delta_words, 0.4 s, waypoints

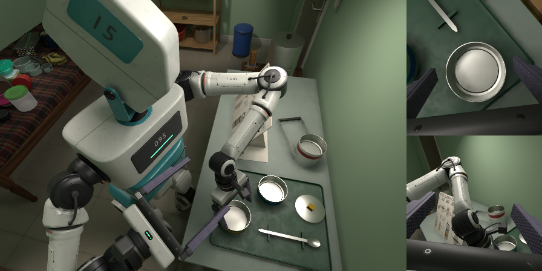R -12 458 205, 71 7 70, 64 35 -69, 128. L 103 800 256, 25 94 -24, -70 0 -71, 128. Base. Camera 1732, -2 79 61, 100 3 0

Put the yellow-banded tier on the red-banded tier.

R right 0 L left 2 down 62 away 1 tipaway 0 B500500500
